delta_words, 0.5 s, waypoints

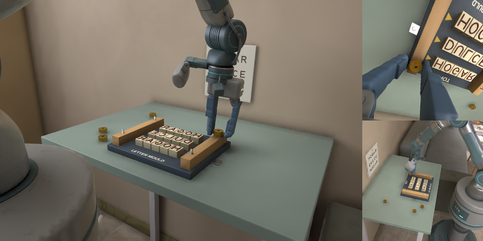R 92 254 667, -6 100 4, -89 -7 44, 35. Base. Camera 311, 1 32 95, 100 -2 0

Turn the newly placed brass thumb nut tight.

R right 2 near 17 ccw 68 B500500500
